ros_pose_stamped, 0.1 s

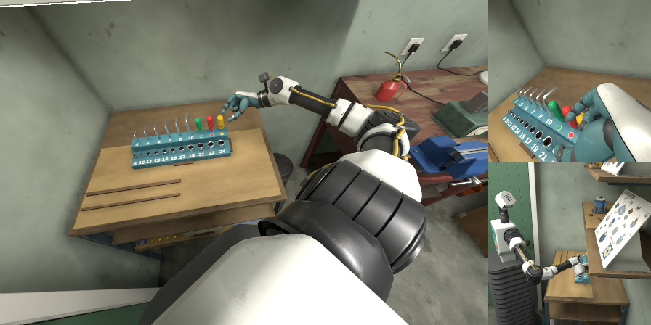R 481 -371 201, 17 82 -55, 98 -21 0, 22, tips 15 21 124, 15 73 125, 6 43 74, -10 40 66, -22 39 60. Base. Head -43 55. Camera 42 -55 659, 42 -38 -82, -68 -73 0
pose: {position: {x: 0.4813, y: -0.3709, z: 0.2009}, orientation: {x: -0.683, y: -0.555, z: -0.369, w: 0.299}}
gripper: {position: 0.0224}
thumb: {thumb_x: 0.0148, thumb_y: 0.0206, thumb_z: 0.1244}
index: {index_x: 0.0150, index_y: 0.0728, index_z: 0.1255}
middle: {middle_x: 0.0064, middle_y: 0.0433, middle_z: 0.0742}
ring: {ring_x: -0.0099, ring_y: 0.0403, ring_z: 0.0661}
little: {little_x: -0.0215, little_y: 0.0389, little_z: 0.0597}
base: {forward: 0.0000, left: 0.0000, turn_left: 0.000}
head: {pan: -0.745, tilt: 0.966}

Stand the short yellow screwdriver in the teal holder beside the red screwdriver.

pose: {position: {x: 0.4747, y: -0.3626, z: 0.2078}, orientation: {x: -0.682, y: -0.554, z: -0.370, w: 0.301}}
gripper: {position: 0.0228}
thumb: {thumb_x: 0.0149, thumb_y: 0.0205, thumb_z: 0.1244}
index: {index_x: 0.0150, index_y: 0.0723, index_z: 0.1254}
middle: {middle_x: 0.0066, middle_y: 0.0433, middle_z: 0.0742}
ring: {ring_x: -0.0100, ring_y: 0.0405, ring_z: 0.0655}
little: {little_x: -0.0208, little_y: 0.0386, little_z: 0.0595}
base: {forward: 0.0001, left: 0.0002, turn_left: 0.000}
head: {pan: -0.744, tilt: 0.964}
